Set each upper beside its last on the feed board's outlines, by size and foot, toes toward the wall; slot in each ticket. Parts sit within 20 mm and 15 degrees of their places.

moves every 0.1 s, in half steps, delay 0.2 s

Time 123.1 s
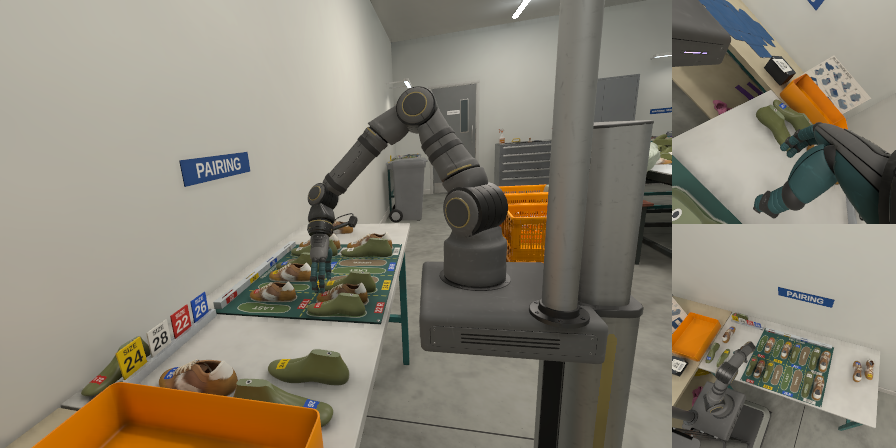C514 R485587440501600500476501403061t513502605i518576606m503577605e549492460

R456500361
R453500359500502502500
R454500361
R453500359
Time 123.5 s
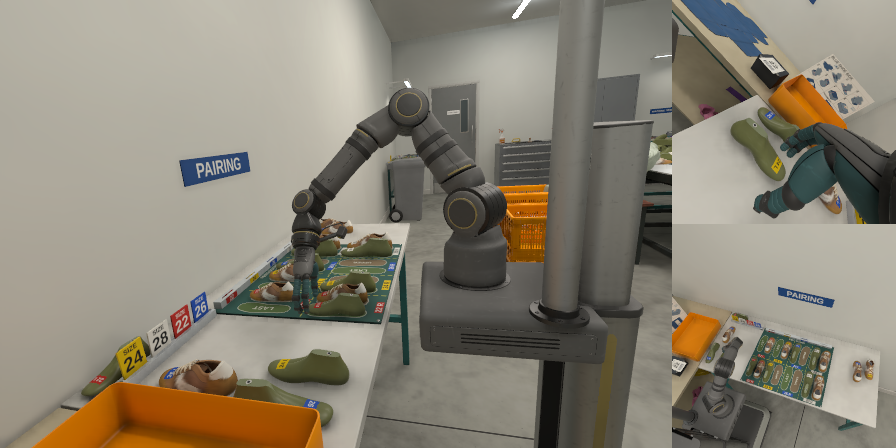C514 R477587418501600500475500403061t513502605i518576606m503577605e543493455

R453502359
R454510361499502502500
R455520367
R462536388
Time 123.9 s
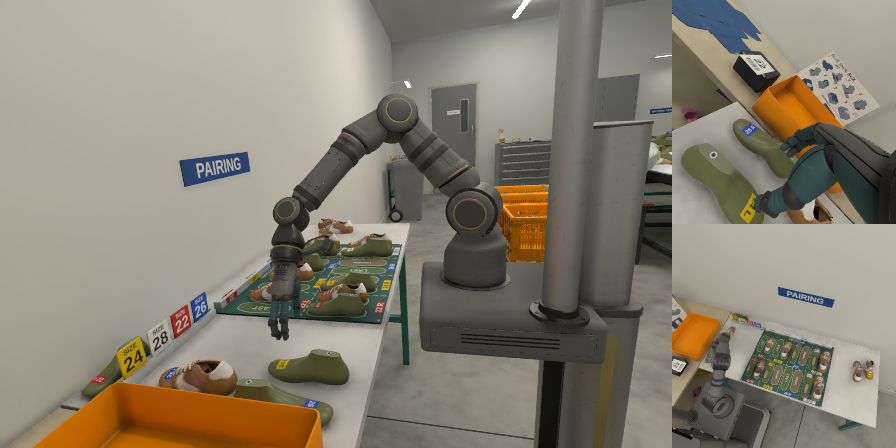C514 R470588395501600501475501403061t513502605i518576606m503577605e534496448

R472548412
R482550445
R491542471
R495524489
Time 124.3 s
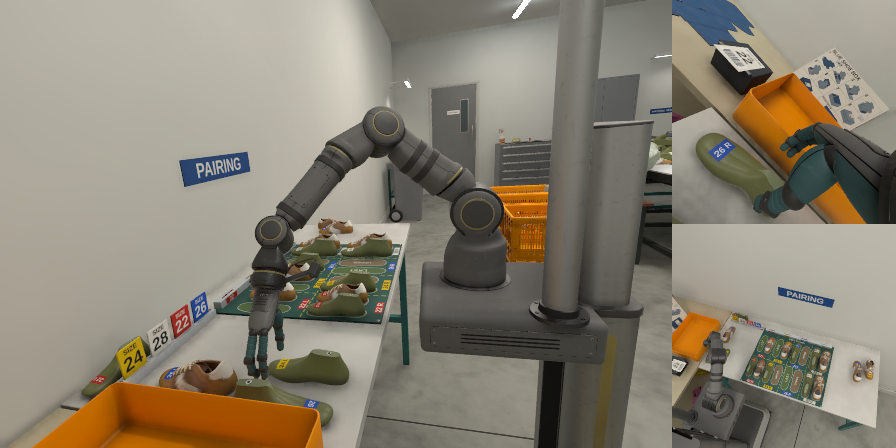C514 R464593377501600500474501403061t513502605i518576606m503577605e524502439

hold
hold
R500500502
hold
